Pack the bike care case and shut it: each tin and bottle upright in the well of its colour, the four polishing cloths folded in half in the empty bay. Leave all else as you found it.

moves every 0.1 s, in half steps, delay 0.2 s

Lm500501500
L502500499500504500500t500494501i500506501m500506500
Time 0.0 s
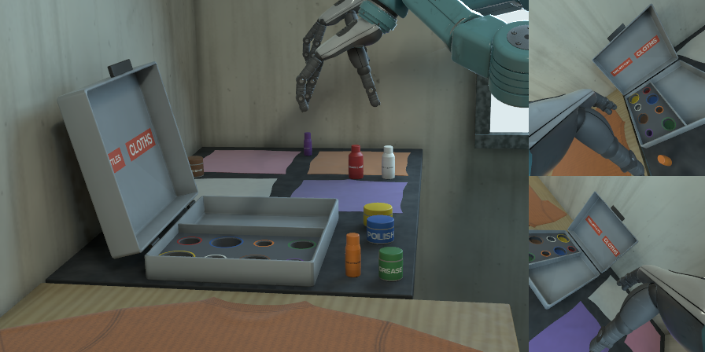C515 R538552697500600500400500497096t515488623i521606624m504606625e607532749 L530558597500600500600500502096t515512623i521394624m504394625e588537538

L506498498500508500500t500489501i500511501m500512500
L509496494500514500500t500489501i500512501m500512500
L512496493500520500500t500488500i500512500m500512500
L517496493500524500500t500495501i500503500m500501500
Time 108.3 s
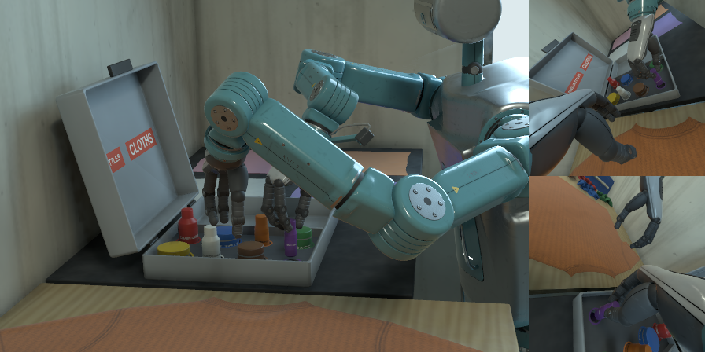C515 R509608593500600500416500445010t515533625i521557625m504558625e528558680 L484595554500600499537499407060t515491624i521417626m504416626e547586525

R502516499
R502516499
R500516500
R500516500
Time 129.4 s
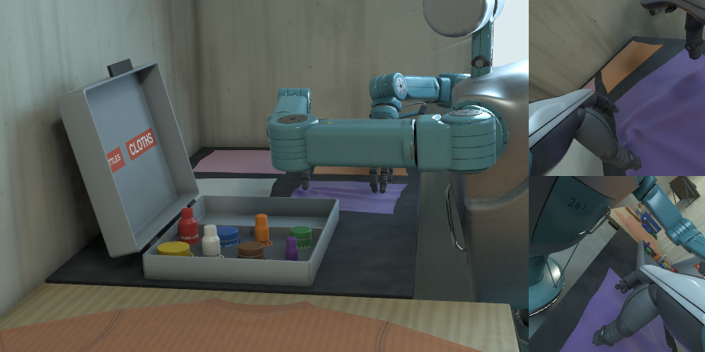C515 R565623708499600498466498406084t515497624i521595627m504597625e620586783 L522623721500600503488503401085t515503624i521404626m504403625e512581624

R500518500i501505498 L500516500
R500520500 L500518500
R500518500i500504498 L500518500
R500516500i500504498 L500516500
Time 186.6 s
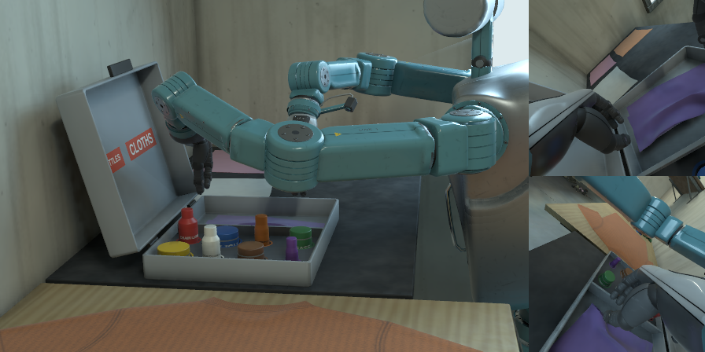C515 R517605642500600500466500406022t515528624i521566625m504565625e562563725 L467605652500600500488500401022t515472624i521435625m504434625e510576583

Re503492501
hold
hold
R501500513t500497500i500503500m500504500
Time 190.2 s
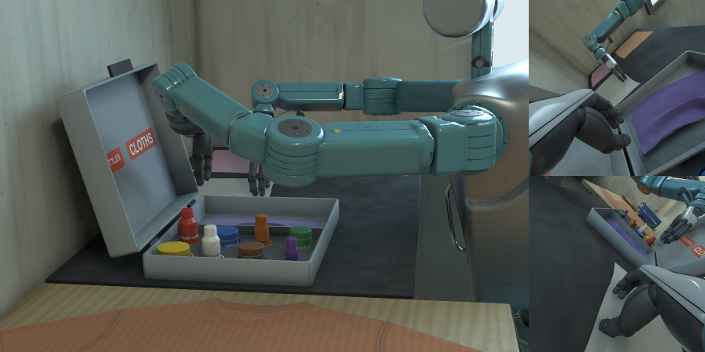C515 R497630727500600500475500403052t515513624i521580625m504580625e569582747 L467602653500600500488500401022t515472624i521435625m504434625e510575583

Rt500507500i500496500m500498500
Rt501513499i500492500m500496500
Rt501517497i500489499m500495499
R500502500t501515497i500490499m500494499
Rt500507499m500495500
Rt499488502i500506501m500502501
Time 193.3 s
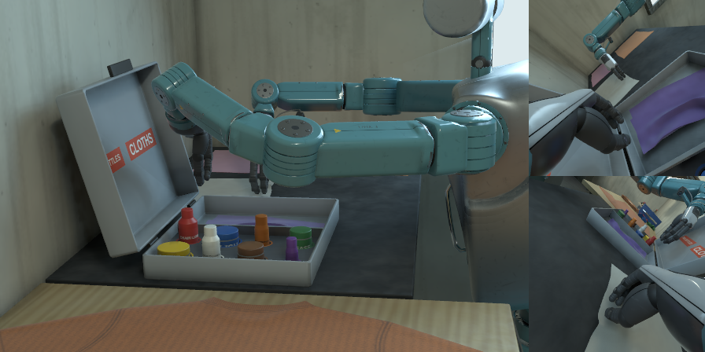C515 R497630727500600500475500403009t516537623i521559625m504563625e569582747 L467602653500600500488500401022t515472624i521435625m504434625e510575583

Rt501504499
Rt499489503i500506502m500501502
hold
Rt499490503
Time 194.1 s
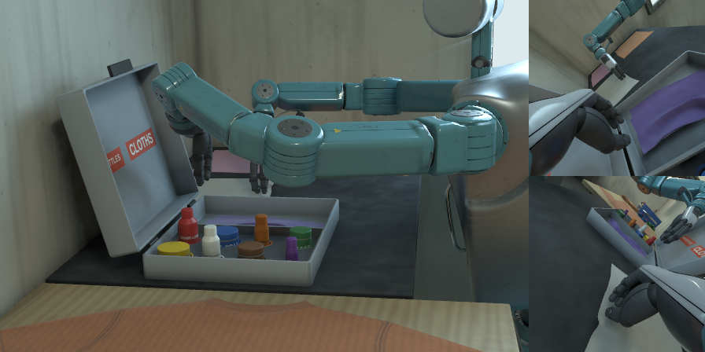C515 R497629727500600500475501403012t515533624i521560625m504561625e569582747 L467602653500600500488500401022t515472624i521435625m504434625e510575583

R500478500i500501500
R500482500t500497500i500503500m500504500
R501492502t500491500i500508500m500509500
R500498504t500486500i500513500m500514500
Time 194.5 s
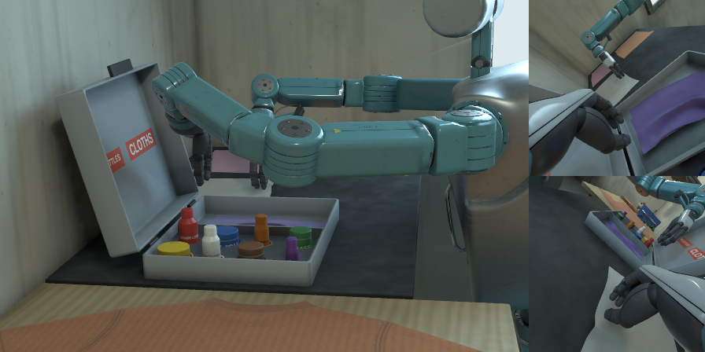C515 R497625727500600500475500403017t515531625i521564626m504562626e569580747 L467602653500600500488500401022t515472624i521435625m504434625e510575583

R500500506t500485500i500514500m500515500
R500500506
R500500506
R500500506
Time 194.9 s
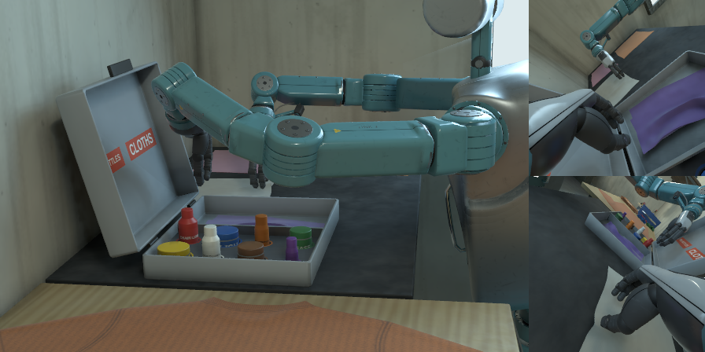C515 R497625728500600500475500403048t515516625i521579626m504579626e569580747 L467602653500600500488500401022t515472624i521435625m504434625e510575583

R502500506
R502500506
R500502506498500501500
R500502504
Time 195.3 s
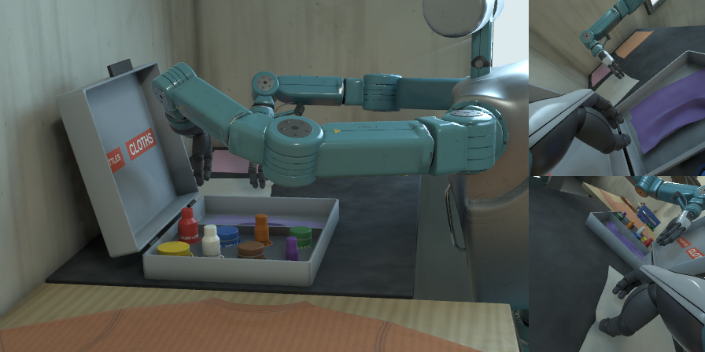C515 R497625730500600500475501403051t515514625i521580626m504580626e569580747 L467602653500600500488500401022t515472624i521435625m504434625e510575583

R500500504
R502500506
R502500506
R500504506
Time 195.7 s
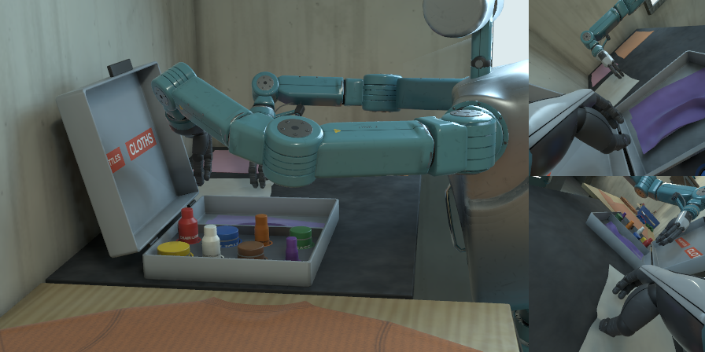C515 R497625731500600500475500403051t515514625i521580626m504580626e569580747 L467602653500600500488500401022t515472624i521435625m504434625e510575583

R499508503
R500514500
R500516500
R500514500
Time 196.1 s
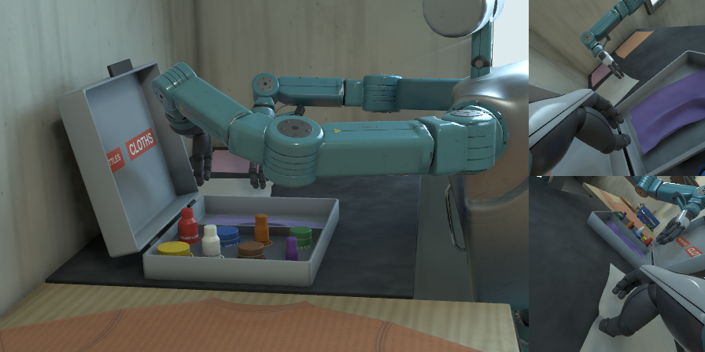C515 R497627731500600500475500403051t515514625i521580626m504580626e569581747 L467602653500600500488500401022t515472624i521435625m504434625e510575583

R499510498
R499508498
R500506500
hold
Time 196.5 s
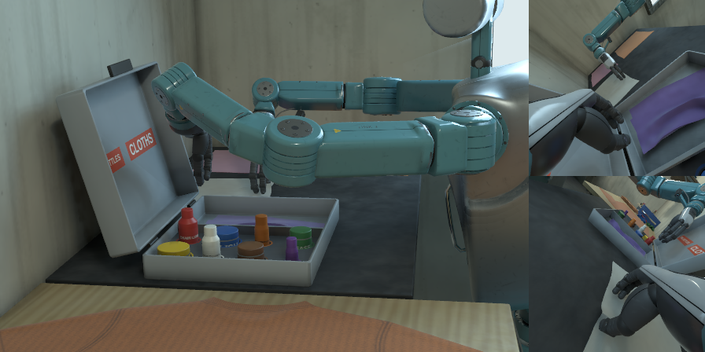C515 R497629731500600500475500403051t515514625i521580626m504580626e569582747 L467602653500600500488500401022t515472624i521435625m504434625e510575583

Rt501500500
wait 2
Rt501499500
Rt501502500i500499500m500499500
Rt501507499i500495499m500497499
Rt501512499i500492499m500496499
Rt501513498i500491499m500496499
Rt501514498i500492499m500495499
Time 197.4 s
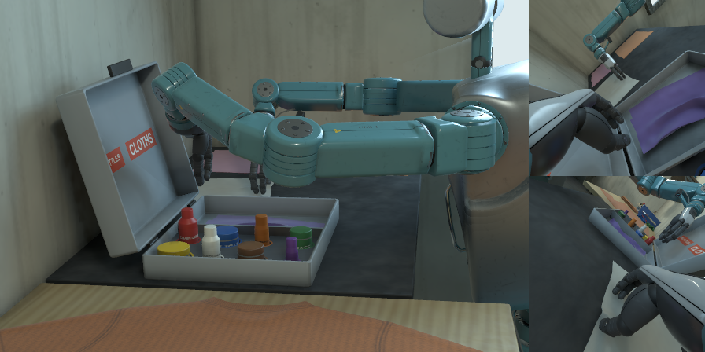C515 R497630732500600500475500403045t515517624i521576625m504578625e569582747 L467602653500600500488500401022t515472624i521435625m504434625e510575583

Rt500508499m500496500
Rt500503500i500497500m500497500
Rt500497501i500501500m500499501
Rt500494502i500502501
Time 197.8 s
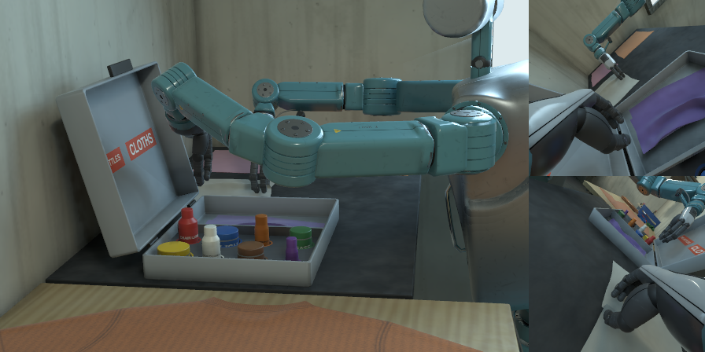C515 R497630731500600499475500403029t516527623i521570625m504573625e569582747 L467602653500600500488500401022t515472624i521435625m504434625e510575583

Rt499492502i500503501
Rt499495501i500501501m500499501
Rt499495500m500499500
Rt500499500
Rt500506499i500497499m500498499
Rt501513498i500493498m500497499
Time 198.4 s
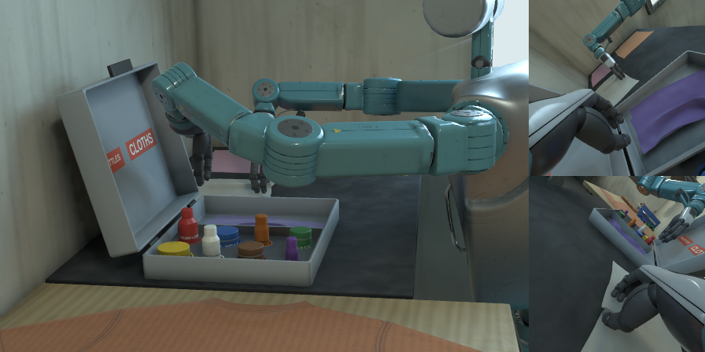C515 R497629731500600500475500403034t515523624i521571625m504572625e569582747 L467602653500600500488500401022t515472624i521435625m504434625e510575583

Rt501516497i500490498m500495499
hold
Rt500505499i500497500
Rt500499501i500500501
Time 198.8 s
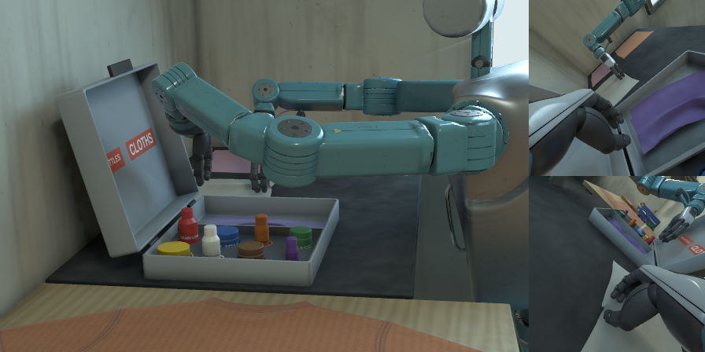C515 R497630732500600500475500403016t516535622i521564624m504569624e569582747 L467602653500600500488500401022t515472624i521435625m504434625e510575583

Rt499496502i500502501
Rt499495502m500499501
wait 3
Rt500496501i500501501
Rt500494501m500498500
Rt500494501
Rt500497500m500499500
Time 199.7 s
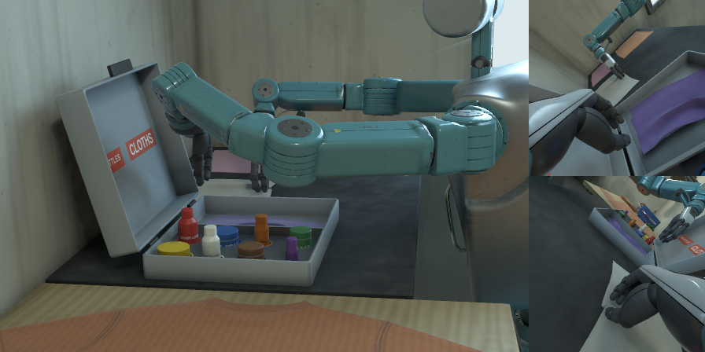C515 R497630731500600500475500403016t515534624i521563625m504566625e569582747 L467602653500600500488500401022t515472624i521435625m504434625e510575583

Rt500505499i500498499
Rt501511497i500494498m500498499
Rt501515496i499491498m500497499
hold
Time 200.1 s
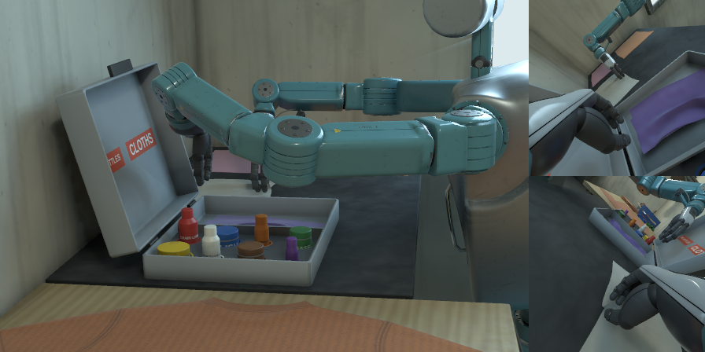C515 R497630731500600500475500403013t515535623i521561624m504565625e569582747 L467602653500600500488500401022t515472624i521435625m504434625e510575583

Ri500496499m500497499
Rt500505499i500496499
Rm500497500
Rt501505499m500498500
Rt501506498i500495498m500498500
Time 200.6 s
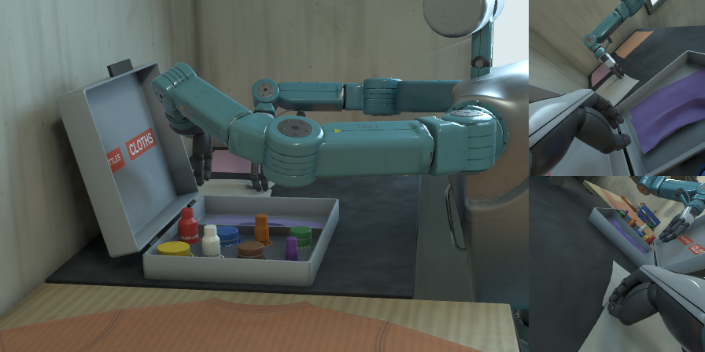C515 R497630732500600500475500403000t516544621i521556624m504560624e569582747 L467602653500600500488500401022t515472624i521435625m504434625e510575583

Ri500494498m500498500
hold
Rt500507498m500498499
R502500499m500498499e505494507
R504498499e509492512
R508492499i500495499m500498500e511496517
R512486497t501506498e518498523
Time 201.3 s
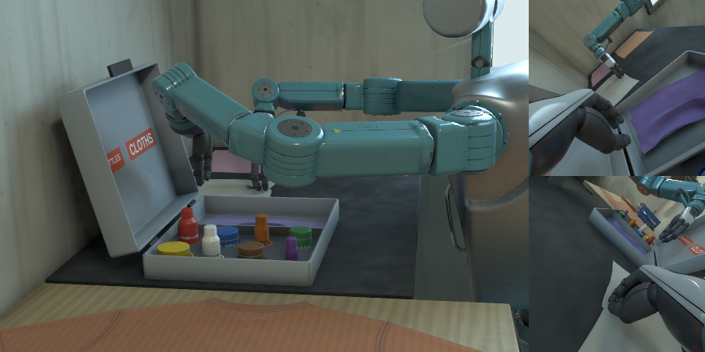C515 R497630731500600500475500403000t515546621i521555623m504558623e570581748 L467603653500600500488500401022t515472624i521435625m504434625e510575583

R520488496i499494498e524498533
R526492496i499493498m500499500
R532496494t502507498m500499500
R534498493t500496503i500499501m500499502
